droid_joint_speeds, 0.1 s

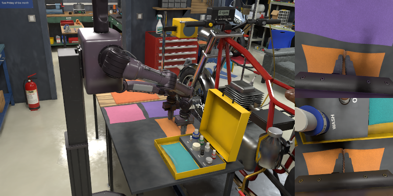R joints 65 -11 -114 28 -60 4 45, 534 -4 14, 0 -1 -100, -100 0 0, 3. L joints 18 2 -3 65 -22 -82 -67, 535 203 14, 0 0 -100, 100 0 0, 7. Torso joints 889. Base. Camera -141 -1239 897, 30 86 -42, 95 -32 2

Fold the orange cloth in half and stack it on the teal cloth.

[0.17, 0.26, 0.16, 0.54, -0.11, -0.20, 0.16, 0.95, -0.02, -0.09, 0.18, 0.19, -0.11, -0.23, -0.03, 0.99, 0.001, 0.000, 0.000, 0.00]
